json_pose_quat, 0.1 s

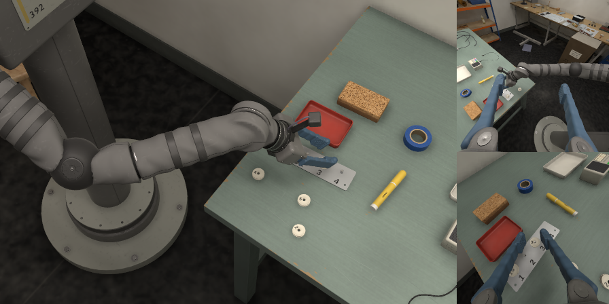R 682 164 57, 46 55 -69, 77 -64 0, 34. L 397 154 430, 53 -65 -54, -79 -61 -5, 124. Camera 900 -470 1150, -31 40 -86, 80 60 -1
{"right": {"position": [0.682, 0.164, 0.057], "rotation": [0.166, -0.832, -0.392, -0.356], "gripper": 0.034}, "left": {"position": [0.397, 0.154, 0.430], "rotation": [0.192, 0.783, -0.397, 0.439], "gripper": 0.124}}

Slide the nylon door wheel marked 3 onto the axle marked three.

{"right": {"position": [0.670, 0.150, 0.093], "gripper": 0.074}}
